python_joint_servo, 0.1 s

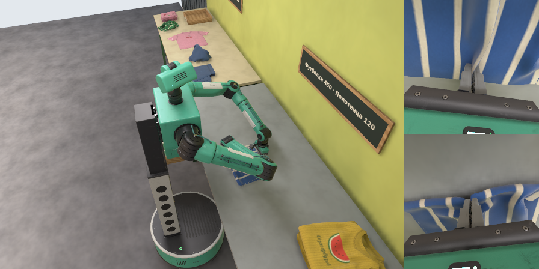R joints 66 18 -113 116 -130 77 103, 351 -11 843, 9 0 -100, -11 99 -1, 2. L joints 74 12 -112 76 85 -63 -107, 562 14 816, -9 -1 -100, -11 99 0, 3. Torso joints 760. Base. Camera -40 -1236 2297, 13 73 -68, 97 -23 -6
right.servo_j([1.153, 0.310, -1.972, 2.027, -2.277, 1.343, 1.795])
right.gripper.move(0.002)
left.servo_j([1.289, 0.209, -1.959, 1.325, 1.486, -1.101, -1.862])
left.gripper.move(0.003)
torso.move(0.760)
base.move(0.000, 0.000, 0.000)

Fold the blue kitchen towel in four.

right.servo_j([1.166, 0.310, -1.958, 2.047, -2.260, 1.363, 1.800])
right.gripper.move(0.001)
left.servo_j([1.307, 0.220, -1.951, 1.353, 1.489, -1.116, -1.849])
left.gripper.move(0.005)
